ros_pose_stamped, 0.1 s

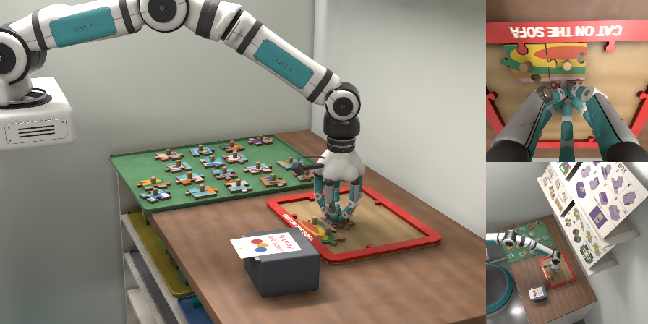R 680 -324 790, 0 0 -100, 82 58 0, 10, tips 0 -12 147, 12 -4 147, 8 11 148, -8 11 147, -12 -4 147. Base. Camera -17 -1566 1423, 34 88 -34, 93 -36 0
pose: {position: {x: 0.6800, y: -0.3243, z: 0.7898}, orientation: {x: 0.460, y: 0.888, z: 0.002, w: 0.000}}
gripper: {position: 0.0103}
thumb: {thumb_x: 0.0000, thumb_y: -0.0116, thumb_z: 0.1475}
index: {index_x: 0.0121, index_y: -0.0038, index_z: 0.1474}
middle: {middle_x: 0.0078, middle_y: 0.0114, middle_z: 0.1475}
ring: {ring_x: -0.0082, ring_y: 0.0113, ring_z: 0.1475}
little: {little_x: -0.0119, little_y: -0.0035, little_z: 0.1474}
base: {forward: 0.0000, left: 0.0000, turn_left: 0.000}

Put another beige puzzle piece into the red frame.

pose: {position: {x: 0.6803, y: -0.3239, z: 0.7886}, orientation: {x: 0.460, y: 0.888, z: 0.001, w: 0.000}}
gripper: {position: 0.0139}
thumb: {thumb_x: 0.0000, thumb_y: -0.0146, thumb_z: 0.1465}
index: {index_x: 0.0151, index_y: -0.0048, index_z: 0.1464}
middle: {middle_x: 0.0098, middle_y: 0.0135, middle_z: 0.1465}
ring: {ring_x: -0.0102, ring_y: 0.0133, ring_z: 0.1465}
little: {little_x: -0.0149, little_y: -0.0045, little_z: 0.1464}
